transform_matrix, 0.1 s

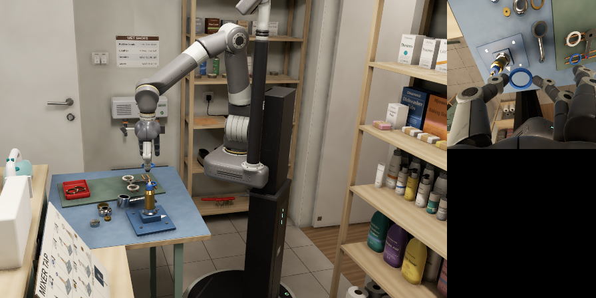R 309 340 221, 0 -1 -100, 49 -87 1, 46, tips 0 -37 176, 30 106 170, 0 32 178, -30 105 171. Base. Camera -563 1661 834, 37 -87 -33, -91 -40 5
matrix: 0.870 0.493 0.005 0.309 0.493 -0.870 -0.009 0.340 0.000 0.011 -1.000 0.221; gripper: 0.046; thumb: 0.000 -0.037 0.176; index: 0.030 0.106 0.170; middle: 0.000 0.032 0.178; ring: -0.030 0.105 0.171
base: 0.000 0.000 0.000

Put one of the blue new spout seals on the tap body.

matrix: 0.743 0.669 -0.002 0.281 0.669 -0.743 0.000 0.380 -0.001 -0.002 -1.000 0.219; gripper: 0.032; thumb: 0.000 -0.034 0.175; middle: 0.000 0.027 0.177
